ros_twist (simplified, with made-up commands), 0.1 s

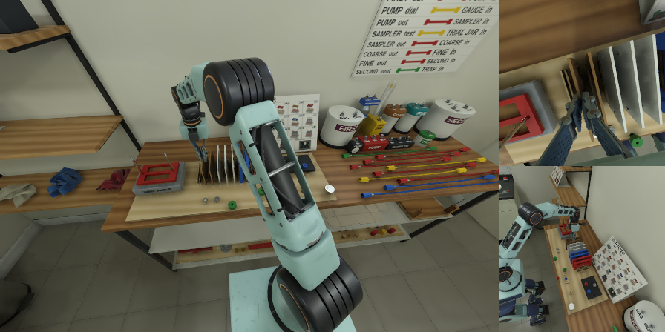R 564 257 122, 0 0 -100, -2 -100 0, 4. Base. Camera 0 124 638, 68 -9 -73, -14 -99 0

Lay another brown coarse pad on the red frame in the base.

twist: {linear: {x: -0.013, y: 0.033, z: 0.135}, angular: {x: -0.21, y: -0.24, z: 0.17}}
gripper: {position: 0.000}
cmd_vel: {linear: {x: 0.000, y: 0.000}, angular: {z: 0.00}}
